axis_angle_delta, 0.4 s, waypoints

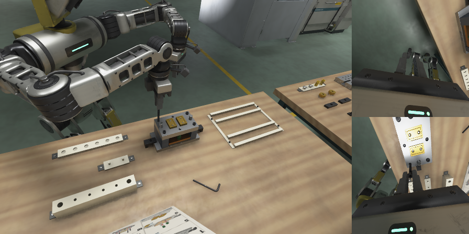R 441 5 185, 0 0 -100, 76 -65 0, 12. L 380 270 157, 0 0 -100, 6 -100 0, 19. Base. Camera 696 -438 627, -27 66 -70, 89 45 8

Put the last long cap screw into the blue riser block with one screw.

right position: 0.0 0.0 -1.7; gripper: 0.0
left position: 0.0 0.0 0.0
base: 0.0 0.0 0.0
